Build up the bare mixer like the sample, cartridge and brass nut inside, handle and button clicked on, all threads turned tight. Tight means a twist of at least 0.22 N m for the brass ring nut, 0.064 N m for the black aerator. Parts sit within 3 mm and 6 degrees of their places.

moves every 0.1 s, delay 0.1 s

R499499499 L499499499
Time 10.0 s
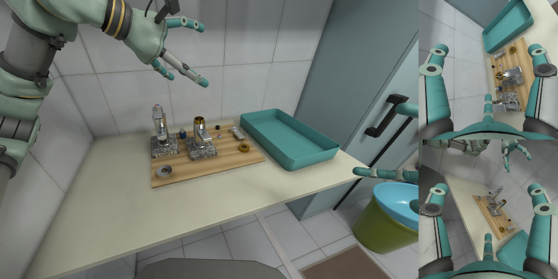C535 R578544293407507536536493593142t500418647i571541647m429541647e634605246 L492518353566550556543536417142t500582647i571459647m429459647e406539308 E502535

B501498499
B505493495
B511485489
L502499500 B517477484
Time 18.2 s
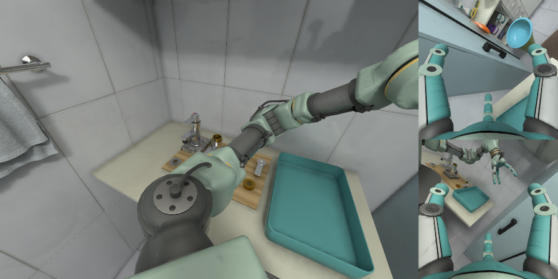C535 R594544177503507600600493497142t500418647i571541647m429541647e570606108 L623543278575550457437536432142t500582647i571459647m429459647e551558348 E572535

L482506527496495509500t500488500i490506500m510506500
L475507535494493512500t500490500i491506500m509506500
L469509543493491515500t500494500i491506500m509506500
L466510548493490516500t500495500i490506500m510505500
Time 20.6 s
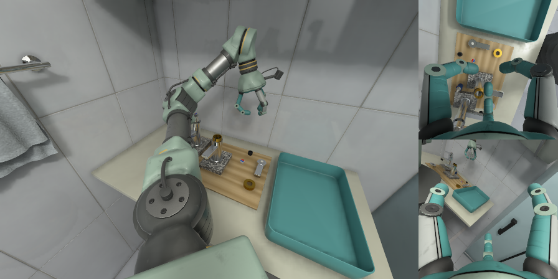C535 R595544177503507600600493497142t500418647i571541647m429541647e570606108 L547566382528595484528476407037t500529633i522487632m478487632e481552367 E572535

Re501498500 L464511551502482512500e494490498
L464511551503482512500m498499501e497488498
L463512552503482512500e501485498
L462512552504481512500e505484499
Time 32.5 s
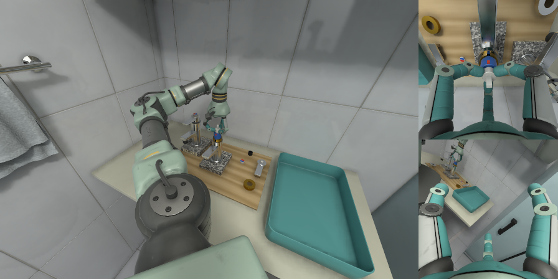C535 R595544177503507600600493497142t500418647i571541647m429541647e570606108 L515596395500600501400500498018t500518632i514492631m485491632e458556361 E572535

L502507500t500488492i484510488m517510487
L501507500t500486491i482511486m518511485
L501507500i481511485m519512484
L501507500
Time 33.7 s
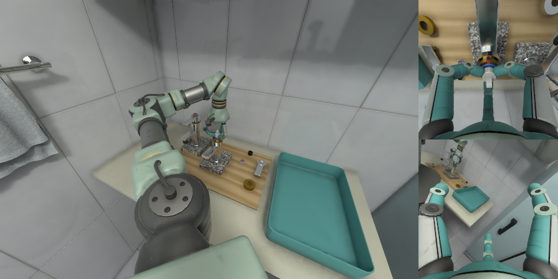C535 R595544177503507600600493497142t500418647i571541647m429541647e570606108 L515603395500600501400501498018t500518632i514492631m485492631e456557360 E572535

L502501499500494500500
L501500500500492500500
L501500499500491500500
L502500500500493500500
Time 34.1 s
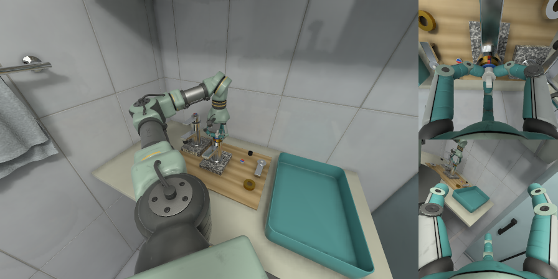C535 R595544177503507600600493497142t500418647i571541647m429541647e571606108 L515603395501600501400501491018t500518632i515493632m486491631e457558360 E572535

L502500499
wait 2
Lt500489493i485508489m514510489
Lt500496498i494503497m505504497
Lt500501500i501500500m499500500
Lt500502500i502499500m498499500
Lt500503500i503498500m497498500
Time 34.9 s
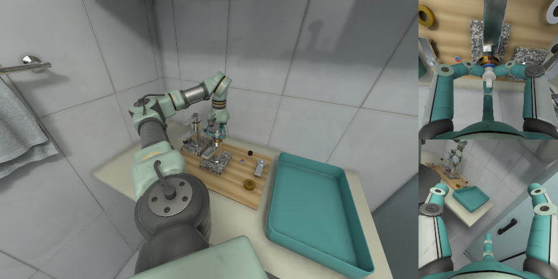C535 R595544177503507600600493497142t500418647i571541647m429541647e570606108 L515603395501600501401501486021t500520632i516493632m485491632e456558360 E572535

Lt500504500i503498500m497498500
Lt500508501i507495500m493496500
Lt500505501i506495501m494497501
hold
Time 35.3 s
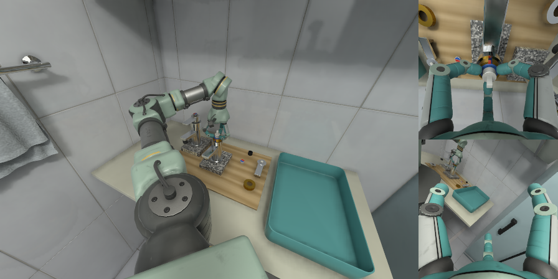C535 R595544177503507600600493497142t500418647i571541647m429541647e570606108 L515603395501600501401501486032t500526632i521489632m480488632e456558360 E572535

hold
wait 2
L501498500
L501490499
L501480499
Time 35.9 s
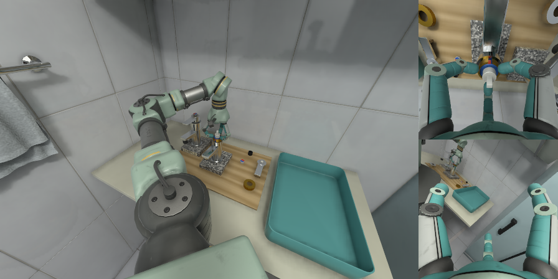C535 R595544177503507600600493497142t500418647i571541647m429541647e570606108 L515603395501600501401501486038t500527633i524487633m477487633e456558360 E572535

L502467499500503500500
L505461500500507501500
L519474505500518501500
L535496510500527501500
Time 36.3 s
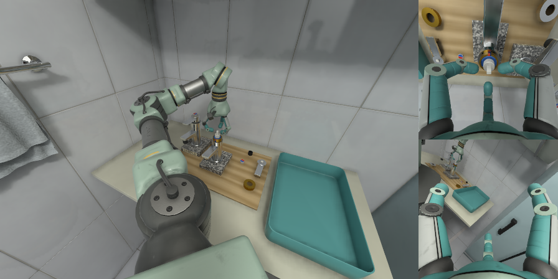C535 R595544177503507600600493497142t500418647i571541647m429541647e570606108 L515593395501600501401501489038t500527633i524487633m477487633e459555361 E572535

L546520513500530501500
L549534514500527501500
L548540514500525500500
L547541514500524500500
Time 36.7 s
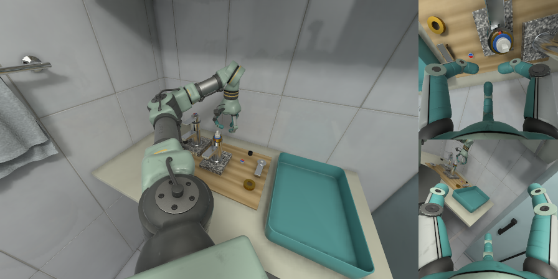C535 R595544177503507600600493497142t500418647i571541647m429541647e570606108 L530598400500600500404500526038t500527633i524487633m477487633e475557366 E572535

L547541513500524500500
L547541513500524500500
L547541513500524500500
L545541514501523499500
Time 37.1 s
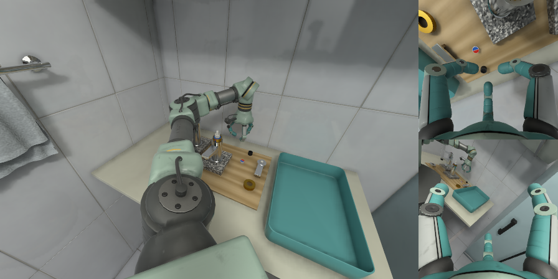C535 R595544177503507600600493497142t500418647i571541647m429541647e570606108 L545612405499600499414500551038t500527633i524487633m477487633e488560368 E572535

L539539511501521499500
L530536508501519499500
L518530504500515500500
L508523501501510500500
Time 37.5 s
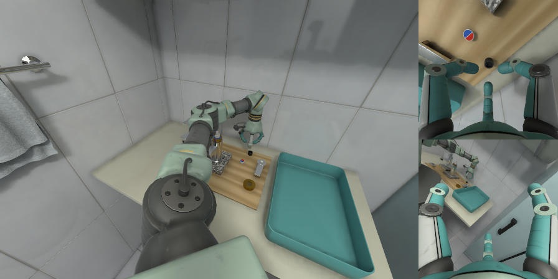C535 R595544177503507600600493497142t500418647i571541647m429541647e570606108 L559626409500600499431500572038t500527633i524487633m477487633e504566367 E572535

L502513500501505500500
hold
hold
L501500499500500500500
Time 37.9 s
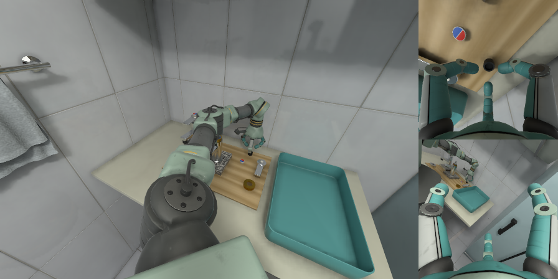C535 R594544177503507600600493497142t500418647i571541647m429541647e570606108 L561632410500600500438500579038t500527633i524487633m477487633e507569366 E572535

hold
L501501499
L502507499
L502515500
L502522500
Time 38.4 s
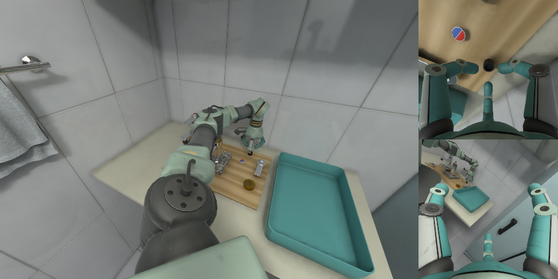C535 R595544177503507600600493497142t500418647i571541647m429541647e570606108 L561633410500600500438500579038t500527633i524487633m477487633e507569366 E572535

L502525500
L502521499
L501516499
hold
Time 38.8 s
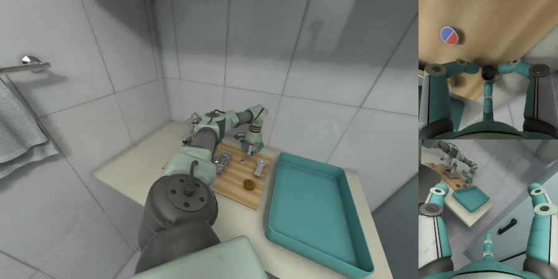C535 R595544177503507600600493497142t500418647i571541647m429541647e570606108 L561641410500600500438500579038t500527633i524487633m477487633e509573365 E572535

L501503499
hold
hold
hold
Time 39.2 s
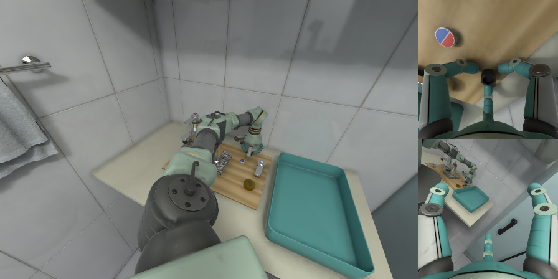C535 R595544177503507600600493497142t500418647i571541647m429541647e570606108 L561643410500600500438500579038t500527633i524487633m477487633e509574365 E572535

Lt500494500i495502500m504503500
hold
Lm504503500
Lt500497500i496503500m504502500
Lt500497500i496503500m504502500
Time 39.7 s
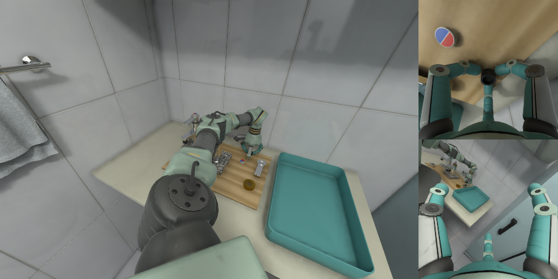C535 R595544177503507600600493497142t500418647i571541647m429541647e570606108 L561643410500600500438500579028t500522633i519489633m481489633e509574365 E572535

L501500498i496503500m504502500
Lt500497500i496502500m504502500
Lt500496500i499500500m501500500
Lt500498498i495502497m505502497
Lt500494495i490505493m510505493
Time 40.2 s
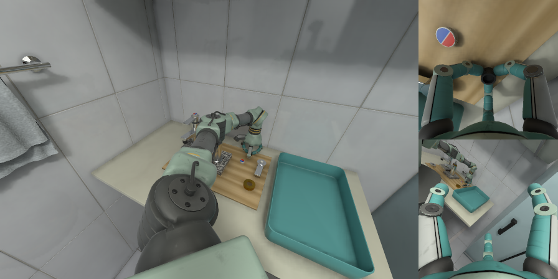C535 R595544177503507600600493497142t500418647i571541647m429541647e570606108 L561643410500600500438500579021t500519633i516491633m484491633e509574365 E572535

Lt500492494i486508490m514508490
hold
L501495499i488507492m512507492
L501487499
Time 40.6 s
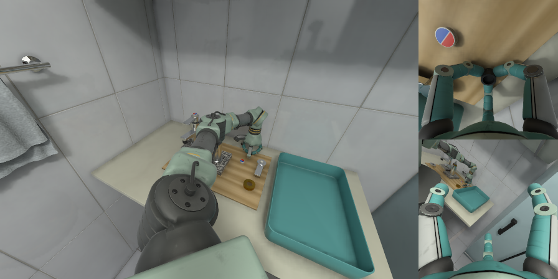C535 R595544177503507600600493497142t500418647i571541647m429541647e570606108 L561644410500600500438500579018t500518632i515492632m485492632e509574365 E572535

L501475499
L501463499
L501452499500501500500
L501444499
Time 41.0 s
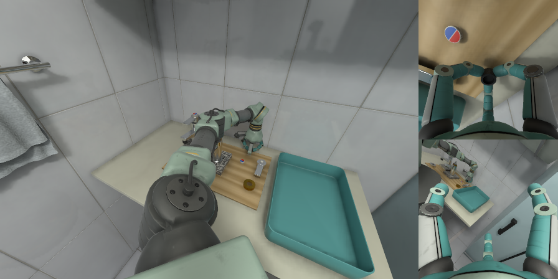C535 R594544177503507600600493497142t500418647i571541647m429541647e570606108 L561636410500600500438500579018t500518632i515492632m485492632e507570366 E572535

L501439499
L501437499500501501500
L498438496
L492440491500502501500
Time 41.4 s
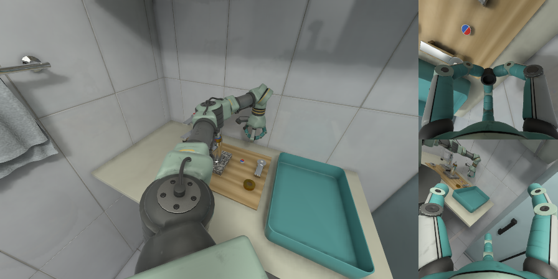C535 R595544177503507600600493497142t500418647i571541647m429541647e570606108 L561615410500600500439500579018t500518632i515492632m485492632e507561367 E572535

L480451481
L467468472
L456484464499501500500
L452493461
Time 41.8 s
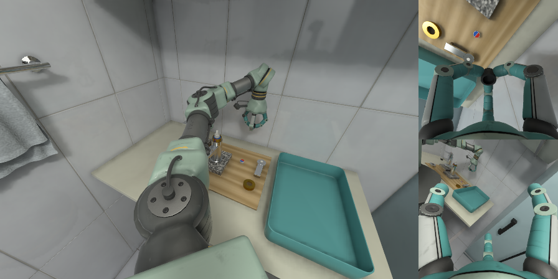C535 R594544177503507600600493497142t500418647i571541647m429541647e570606108 L555597405500600501440499580018t500518632i515492632m485492632e498554368 E572535

L451497459499501500500
L452499459500501501500
L452498459
L452498460499502501500
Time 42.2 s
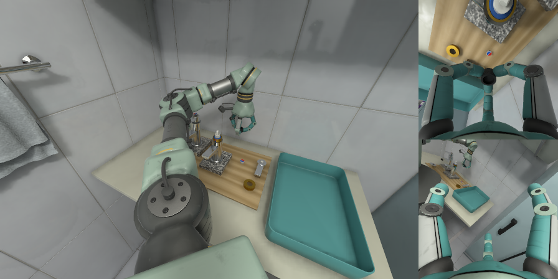C535 R595544177503507600600493497142t500418647i571541647m429541647e570606108 L537595391500600501441500581018t500518632i515492632m485492632e476556366 E572535

L451498460
L452498460
L452497459499501500500
L452497460
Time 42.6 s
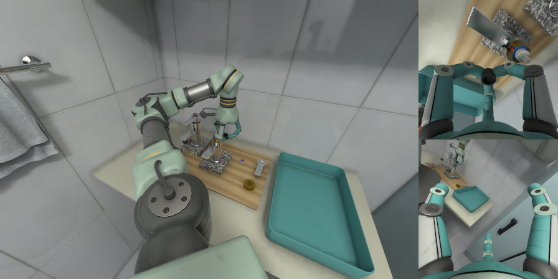C535 R595544177503507600600493497142t500418647i571541647m429541647e570606108 L517594375500600500443500582018t500518632i515492632m485492632e452557357 E572535

L454503461e447501464
L457514464499501501500
L467530472499502501500
L480546483
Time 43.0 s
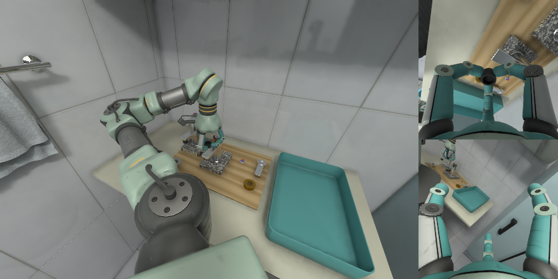C535 R595544177503507600600493497142t500418647i571541647m429541647e571606108 L500596362500600500444500583018t500518632i515492632m485492632e435559346 E572535

L493553493
L500552498500501500500e489522488
L502542499e493520491
L501531499
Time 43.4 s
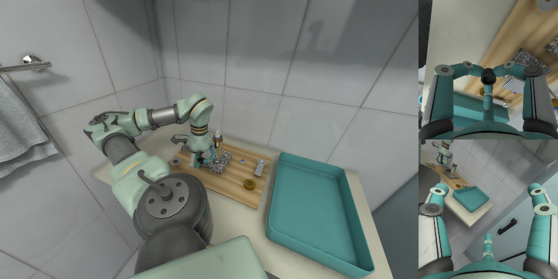C535 R595544177503507600600493497142t500418647i571541647m429541647e571605108 L496614359500600500445500584018t500518632i515492632m485492632e431566342 E572535

L501518499
L501509499
hold
hold
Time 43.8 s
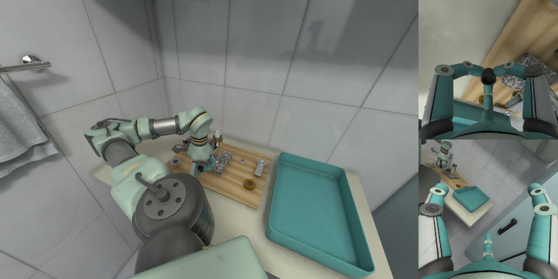C535 R595544177503507600600493497142t500418647i571541647m429541647e571606108 L496621359500600500446500584018t500518632i515492632m485492632e430568341 E572535

hold
L505499507500503500500
L509499515500506500500
L513499522500509500500
L513500523500511500500
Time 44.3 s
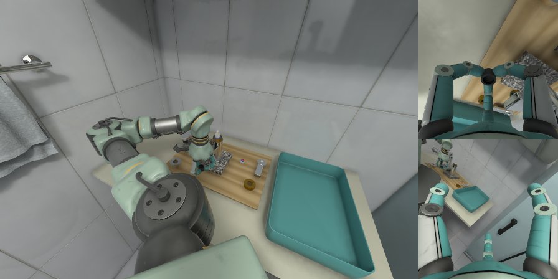C535 R595544177503507600600493497142t500418647i571541647m429541647e571606108 L497621361500600500448500586018t500518632i515492632m485492632e432568343 E572535

L513500521500513500500
L511499519501514500500
L509497513501512500500
L506495509501508500500
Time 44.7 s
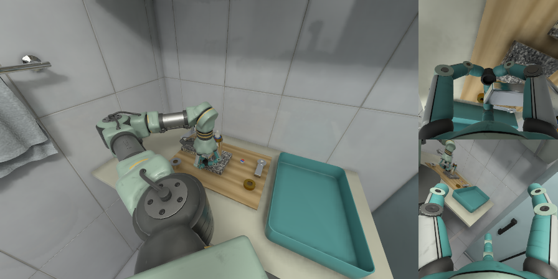C535 R595544177503507600600493497142t500418647i571541647m429541647e571606108 L501622369500600499462501592018t500518632i515492632m485492632e436565347 E572535

L504493503
L502493501
L502494499
hold
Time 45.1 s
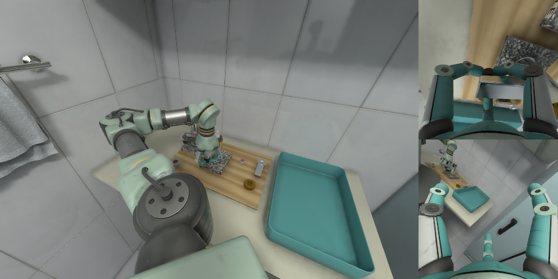C535 R595544177503507600600493497142t500418647i571541647m429541647e571606108 L503620372500600500468500595018t500518632i515492632m485492632e438563348 E572535

L502498499
hold
Li487506491m511508492
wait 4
L502498500500499500500
L502498500500493500500
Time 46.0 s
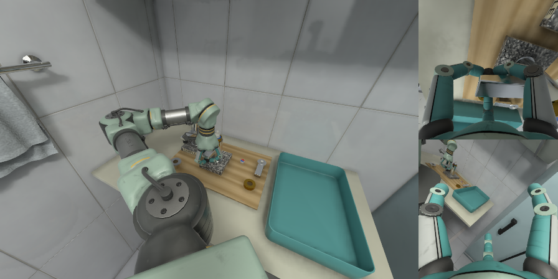C535 R595544177503507600600493497142t500418647i571541647m429541647e571606108 L503619372500600500468500595018t500518632i515492632m485492632e438563348 E572535

L502498500500485500500
L502498500500479501500
L502498500500477501500
L502498500500477500500
